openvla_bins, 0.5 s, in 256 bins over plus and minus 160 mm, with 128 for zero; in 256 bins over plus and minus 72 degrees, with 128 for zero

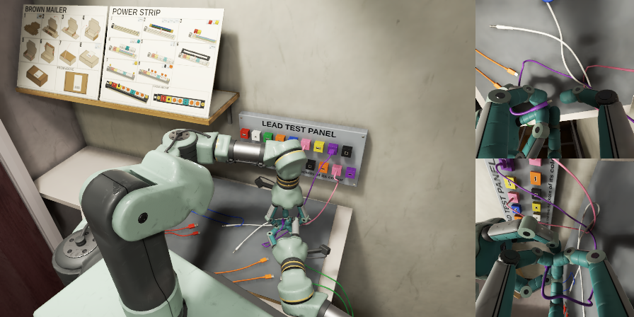R 142 188 945, 2 -54 84, -32 79 52, 0, tips 0 -8 130, 5 1 130, -4 7 130. L 144 187 959, 6 81 58, 4 -59 81, 22, tips 0 18 133, 18 -11 132, -15 -9 132. Base. Camera 799, -6 -83 -56

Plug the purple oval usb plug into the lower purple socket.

141 122 126 127 140 118 0 128 125 130 131 130 131 124 130 131 90 106 135 128 128 128 36 128 128 128 127 130 128 128 128 128 128 128 128
